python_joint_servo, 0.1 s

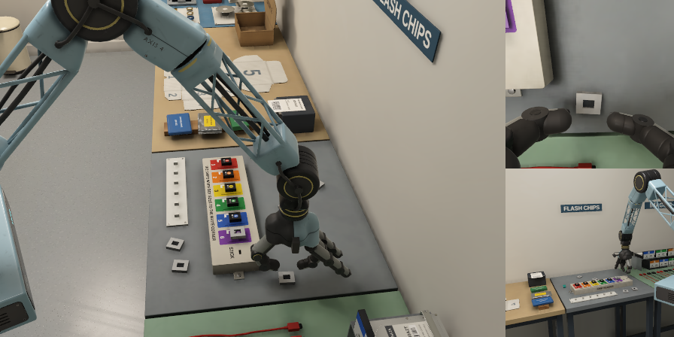R joints 6 40 -15 105 16 38 -4, 688 -188 43, 0 1 -100, 90 -44 0, 38, tips 0 -32 158, 30 118 163, 0 29 160, -30 125 157. Torso joints 512. Camera 258 -768 899, 39 68 -62, 87 -49 1
arm.servo_j([0.098, 0.693, -0.260, 1.826, 0.284, 0.662, -0.069])
arm.gripper.move(0.038)
arm.move_thumb(0.000, -0.032, 0.158)
arm.move_index(0.030, 0.118, 0.163)
arm.move_middle(0.000, 0.029, 0.160)
arm.move_ring(-0.030, 0.125, 0.157)
torso.move(0.512)

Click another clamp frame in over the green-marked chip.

arm.servo_j([0.097, 0.694, -0.261, 1.830, 0.285, 0.652, -0.069])
arm.move_index(0.030, 0.124, 0.158)
arm.move_middle(0.000, 0.029, 0.159)
